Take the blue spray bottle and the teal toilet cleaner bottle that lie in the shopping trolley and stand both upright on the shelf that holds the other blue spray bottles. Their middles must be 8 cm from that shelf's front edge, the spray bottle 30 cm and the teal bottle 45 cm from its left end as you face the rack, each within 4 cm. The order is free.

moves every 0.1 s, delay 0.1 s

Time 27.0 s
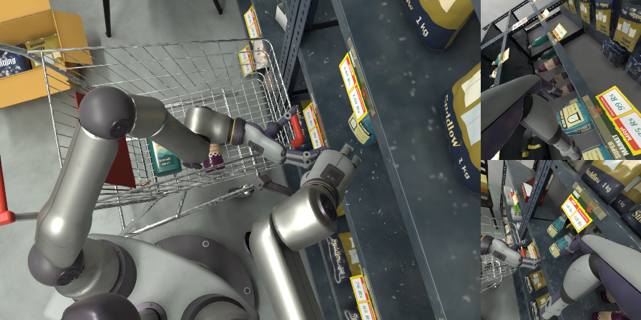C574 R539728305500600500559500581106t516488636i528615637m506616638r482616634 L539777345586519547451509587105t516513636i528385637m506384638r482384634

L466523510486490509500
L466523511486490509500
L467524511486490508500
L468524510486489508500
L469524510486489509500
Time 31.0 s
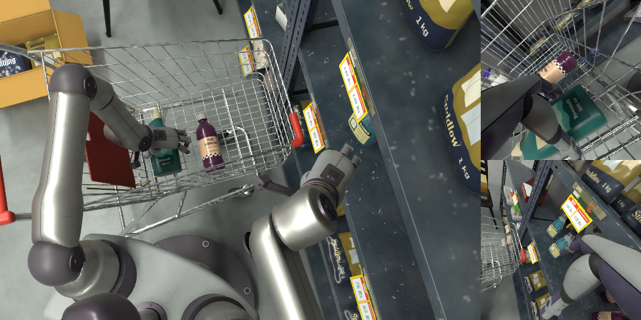C574 R539728305500600500559500581106t516488636i528615637m505616638r482616634 L446879363490600498403490477105t516513636i528385637m506384638r482384634

hold
Lt500497501i500502501m500503500r500503500
Lt500495501i500505501m500505500r500505500
hold
Lt500498501i500505500m500505500r500505500
Li500504500m500505500r500505500
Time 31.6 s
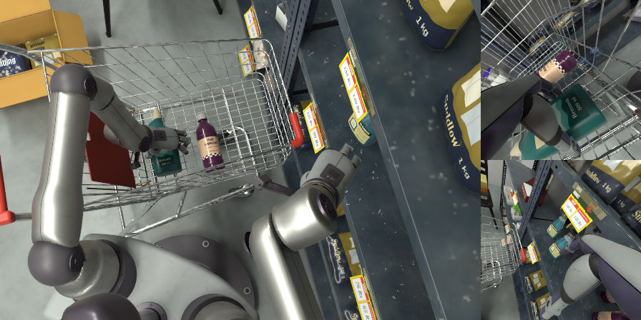C574 R539728305500600500559500581106t516488636i528615637m506616638r482616634 L446879363490600498403490477103t516509636i528390638m506389638r483389634

Li500504500m500505500r500505500
Li500504500m500505500r500505500
Li500504500m500505500r500505500
Li500504500m500505500r500505500
Li500504500m500505500r500505500
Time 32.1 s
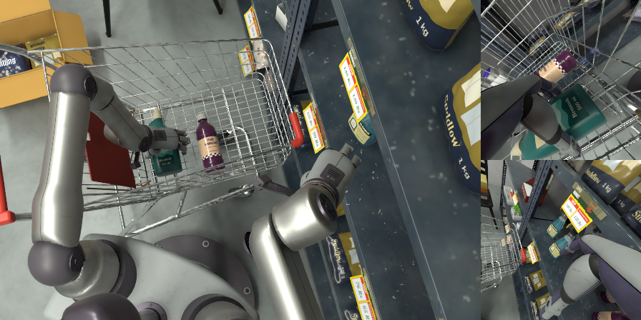C574 R539728305500600500559500581106t516488636i528615637m506616638r482616634 L446879363490600498403490477095t517509637i527397638m505397638r484397634

Li500504500m500505500r500505500
Li500504500m500505500r500505500
Li500504500m500505500r500505500
Li500504500m500505500r500505500
Li500504500m500501500r500505500
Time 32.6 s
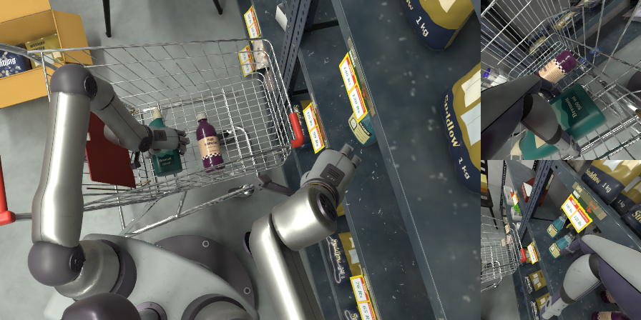C574 R539728305500600500559500581106t516488636i528615637m506616638r482616634 L446879363490600498403490477088t517509637i527403638m506404638r484404634

Li500504500r500499500
Li500504500m500499500r500499500
Lt500484503i500506500m500505499r500502500
Lt501467503i499515499m500510498r500504500
Lt502454501i498523498m500514498r500506500
Li498523497r500507499
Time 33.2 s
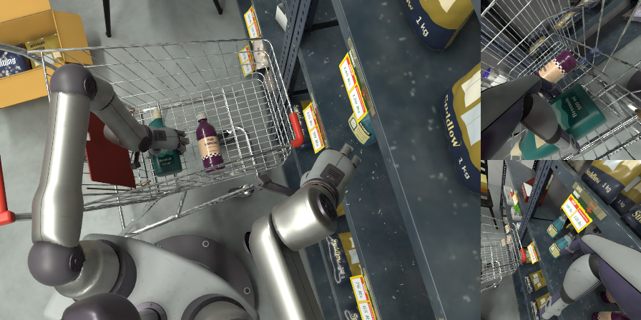C574 R539728305500600500559500581106t516488636i528615637m506616638r482616634 L446879363490600498403490477082t517504638i526406638m506406638r484406634

Lt501458499i498524497m500514498
Lr500507499
Li498524497m500514497
Lt500460499r501507500
L500499500
L500493500
L501483500
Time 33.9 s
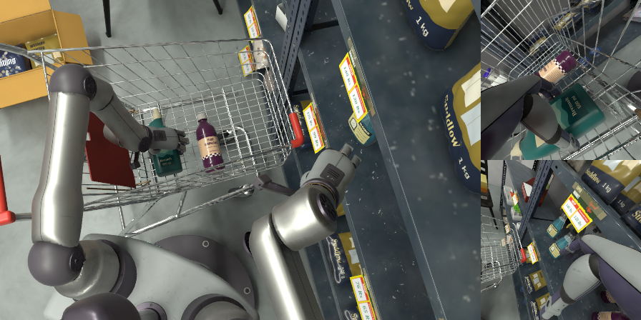C574 R539728305500600500559500581106t516488636i528615637m505616638r482616634 L446879362491600498403490477079t518502638i526406638m505406638r484407634

L502470500
L504461500501501499500
L511453500504504498500
L519451501506506497500t499461499
L525453501508508495500
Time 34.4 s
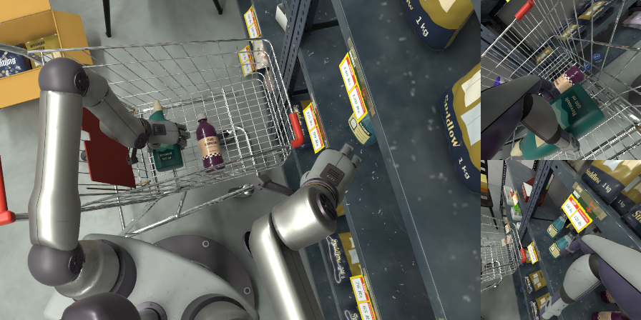C574 R539728305500600500559500581106t516488636i528615637m505616638r482616634 L450860363493600503402493480079t518502638i526406638m505406638r484407634

L528457501509509494500
L530457500510509494500
L531457500511509494500
L531459499511509494500
L531460499511509494500
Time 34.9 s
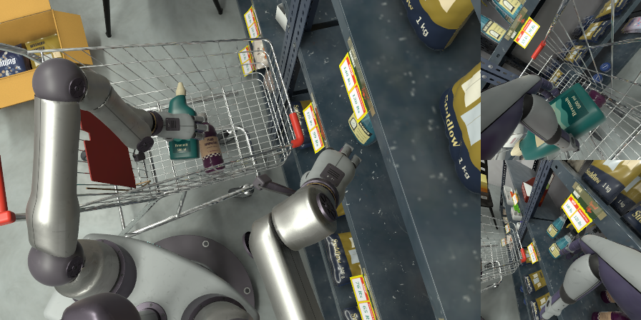C574 R539728305500600500559500581106t516488636i528615637m506616638r482616634 L466837364505598522400506497079t517502638i526406638m505406638r484407634

L532459499511510493500
L532460498511510493500
L533461497512510493500t498461499
L533462496512509493500
L534462495512510492500
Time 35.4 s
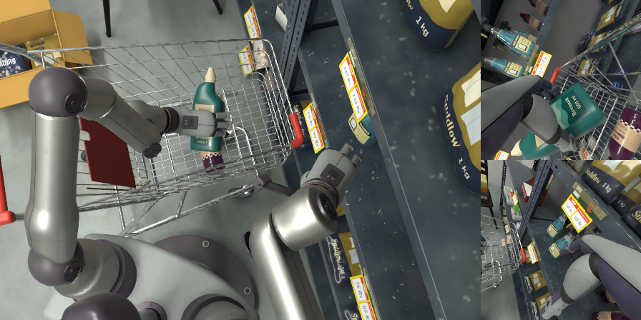C574 R539728305500600500559500581106t516488636i528615637m505616638r482616634 L484815364522589540403517518079t517502638i526406638m506406638r484407634

L534463493511510493500
L534465491511510493500
R500500500 L536466488511510493500
L535470485511510493500
L536470482511511493500
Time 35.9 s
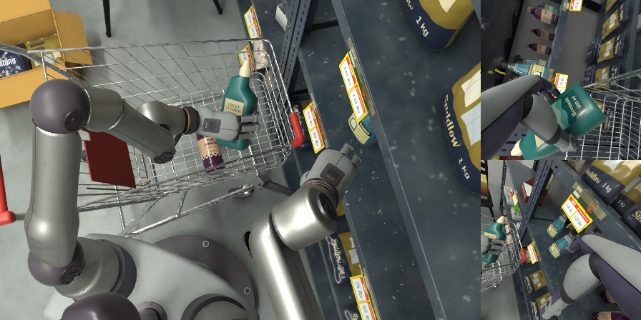C574 R539728305500600500559500581106t516488636i528615637m506616638r482616634 L504796359542575551411523539079t517502638i526406638m505406638r484407634

L532475482510510494500
L528479484509508494500
L521485488506506495500
L515489491504505497500
L507494495
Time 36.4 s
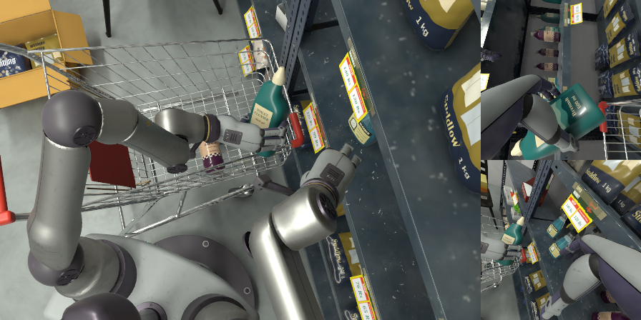C574 R539728305500600500559500581106t516488636i528615637m505616638r482616634 L520785351557562554421524556079t517502638i526406638m505406638r484407634

hold
hold
Lt497461499m500514498
L500499499501500499500
L505496496502502498500
L512492492504504498500
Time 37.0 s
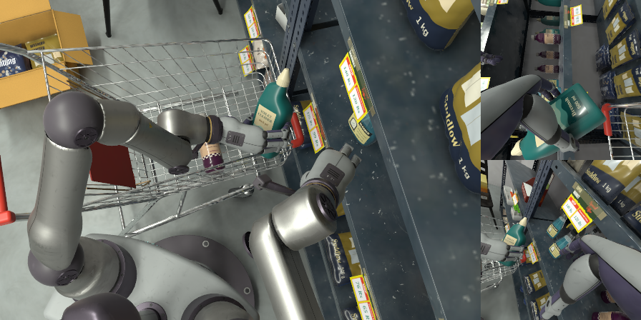C574 R539728305500600500559500581106t516488636i528615637m505616638r482616634 L522784350559560554422524558079t517502638i526406638m506406638r484407634

L521487487506505497500
L527484482508507496500
L532481478510509494500
L536479476511510493500
L538479475511510493500
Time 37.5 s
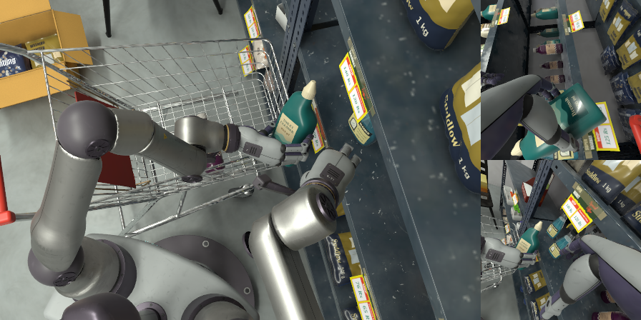C574 R539728305500600500559500581106t516488636i528615637m506616638r482616634 L536776342570547554432521570079t517502638i526406638m505406638r484407634

L538481475511509493500
L537483476511509493500
L537485476511509493500
L534488478510508493500
L533491479509508493500
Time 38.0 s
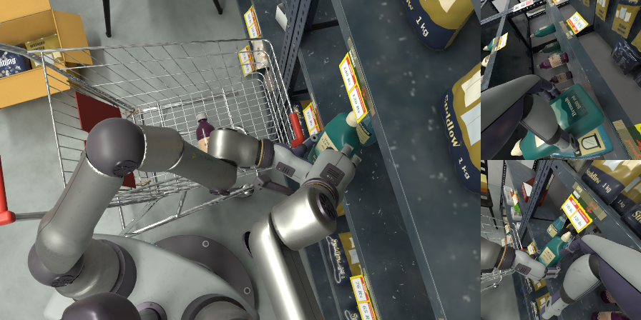C574 R539728305500600500559500581106t516488636i528615637m506616638r482616634 L557766328584527548448513584079t517502638i526406638m505406638r484407634

L536495479510508493500
L540498477511509492500
L540503476511509492500
L537507478510508492500
L527513483507506494500
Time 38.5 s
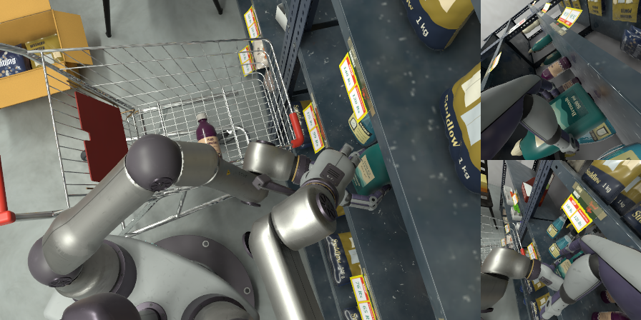C574 R539728305500600500559500581106t516488636i528615637m505616638r482616634 L578765315593507537463502593079t517502638i526406638m505406638r484407634

L516517491504503497500t497462499i499524497
L507516496502501498500
L501512499
L499507501
hold
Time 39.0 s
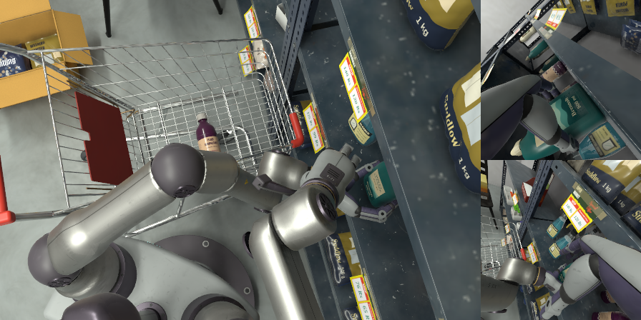C574 R539728305500600500559500581106t516488636i528615637m505616638r482616634 L584771311594499534466499594079t516502638i526406638m506406638r484407634

hold
hold
L500502499t499471501i499517498m500510498r500505500
L500500499t500490502i500506500m500503500r500502500
Lt501500500i500499500m500499500r500499500
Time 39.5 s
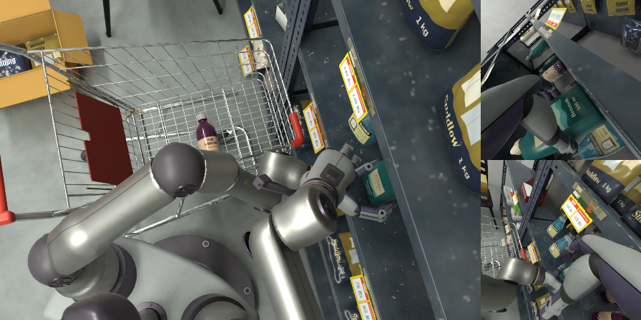C574 R539728305500600500559500581106t516488636i528615637m505616638r482616634 L584771312594499534466499594080t514503637i526407638m506406638r484406634

Lt500500501i500498500m500498500r500499500
Lt499499501i500498500m500498500r500498500
L499500499t498499500i500498500m500498500r500497500
L493499497t499502500i501493500m500493500r499492500
L486498495t500503499i502481499m500483500r498483500
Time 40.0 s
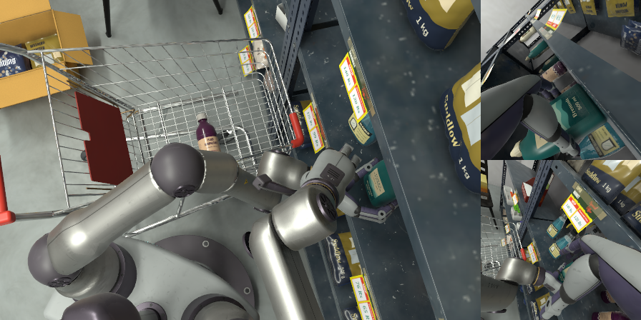C574 R539728305500600500559500581106t516488636i528615637m505616638r482616634 L584772311594500534466499594088t515508637i527403638m506403638r484403634

L477498492t501505499i502483499m500482500r499486500
L469497489i501490499r499490499
L462496486m500495499r499494499
L459497485
L462497487
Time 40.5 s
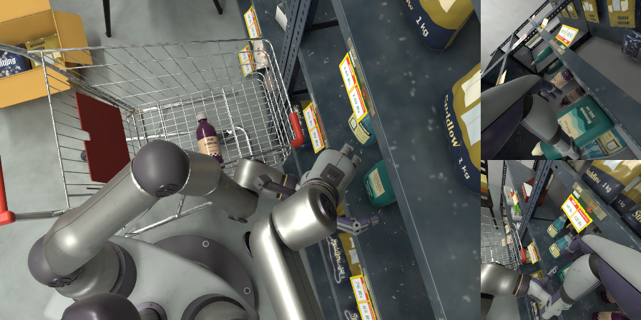C574 R539728305500600500559500581106t516488636i528615637m506616638r482616634 L568770305594500534466498594105t516512636i528385637m506384638r482385634

L468497489
L475498491
L483498494
L492498498
L498500499
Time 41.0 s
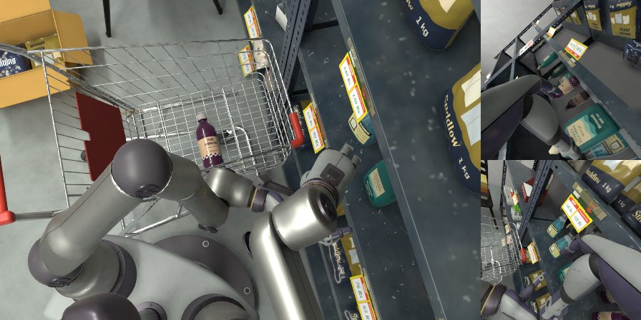C574 R539728305500600500559500581106t516488636i528615637m506616638r482616634 L554768301594500534466498594105t516512636i528385637m505384638r482384633

hold
hold
hold
hold
hold
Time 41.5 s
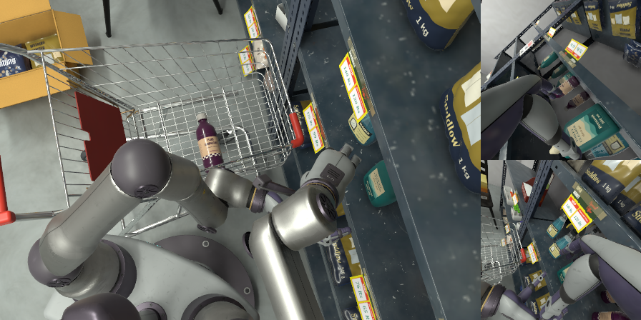C574 R539728305500600500559500581106t516488636i528615637m505616638r482616634 L554768300594500534466498594105t516512636i528385637m506384638r482384633

hold
hold
hold
hold
hold
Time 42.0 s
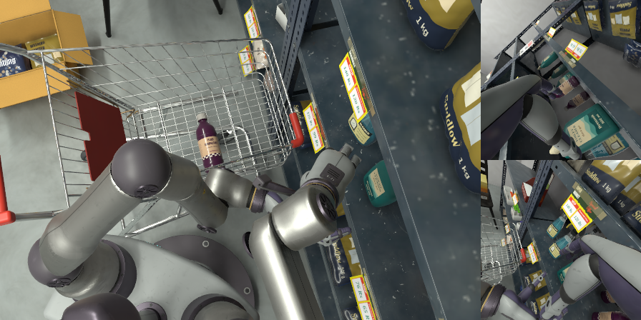C574 R539728305500600500559500581106t516488636i528615637m506616638r482616634 L554768300594500534466498594105t516512636i528385637m506384638r482384633

done
